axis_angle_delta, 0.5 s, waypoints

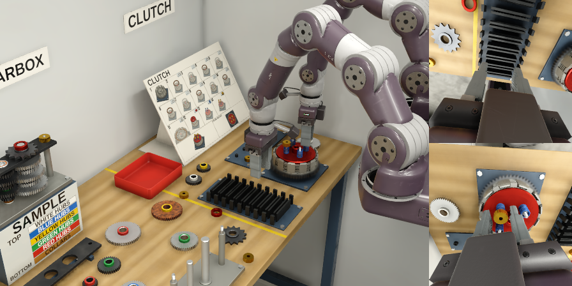R 367 -233 117, 0 0 -100, -10 100 0, 34. L 427 14 135, -1 0 -100, -14 -99 0, 45. Base. Camera -35 1343 1019, 36 -79 -50, -91 -41 0

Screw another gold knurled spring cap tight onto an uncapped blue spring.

right position: 0.1 0.0 0.0; rotation: 0.00 0.00 1.00 37.3; gripper: 3.2
left position: 0.0 0.0 0.0
base: 0.0 0.0 0.0
